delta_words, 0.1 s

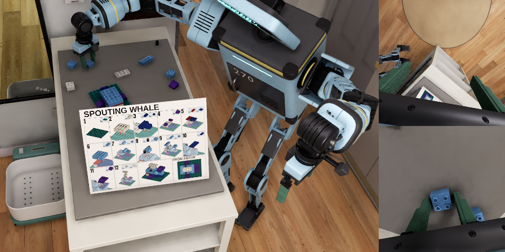R -372 1260 1496, 2 100 1, -60 2 -80, 43. L 330 916 637, 0 100 0, -70 0 -71, 110. Base. Camera 1296, 4 74 67, 100 -6 0

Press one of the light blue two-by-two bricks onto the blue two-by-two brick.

R right 0 tipaway 0 L right 0
